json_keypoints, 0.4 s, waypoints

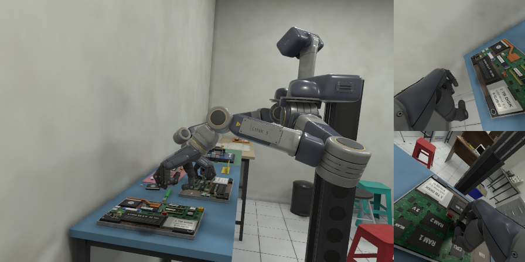R 418 -76 34, -2 1 -100, -100 6 2, 9, tips 18 30 107, 18 63 108, 6 44 65, -10 41 58, -22 41 52. L 434 432 151, 0 0 -100, -98 -20 0, 23, tips 16 -20 107, 16 -73 108, 7 -44 74, -10 -40 66, -21 -39 59. Base. Camera 260 1132 404, 17 -98 -11, -98 -18 7
{"right": {"points": [420.5, -76.8, 153.7, 432.1, -76.7, 33.4, 403.6, -74.9, 34.1], "thumb": [17.7, 30.0, 106.7], "index": [18.1, 62.7, 107.9], "middle": [6.2, 44.4, 64.7], "ring": [-10.4, 41.4, 57.8], "little": [-21.8, 40.9, 52.0]}, "left": {"points": [434.1, 432.3, 270.7, 412.6, 427.4, 150.7, 454.8, 436.0, 150.6], "thumb": [16.3, -20.4, 106.6], "index": [16.4, -73.2, 108.2], "middle": [6.5, -43.6, 73.8], "ring": [-9.6, -40.1, 65.7], "little": [-21.5, -39.5, 59.1]}, "base": [0.0, 0.0, 0.000]}

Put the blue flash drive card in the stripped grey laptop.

{"right": {"points": [419.2, -75.8, 142.5, 426.4, -75.3, 22.3, 406.5, -74.3, 22.8], "thumb": [17.6, 33.7, 104.6], "index": [18.9, 57.6, 105.7], "ring": [-10.6, 41.5, 57.7], "little": [-21.2, 40.1, 52.4]}, "left": {"points": [434.3, 431.5, 270.8, 412.8, 426.8, 150.9, 455.1, 435.4, 150.7], "thumb": [16.2, -20.4, 106.6], "index": [16.4, -72.8, 108.2], "middle": [6.5, -43.7, 73.2], "ring": [-9.7, -40.2, 65.8], "little": [-21.3, -39.5, 59.2]}, "base": [-0.1, 0.0, 0.000]}
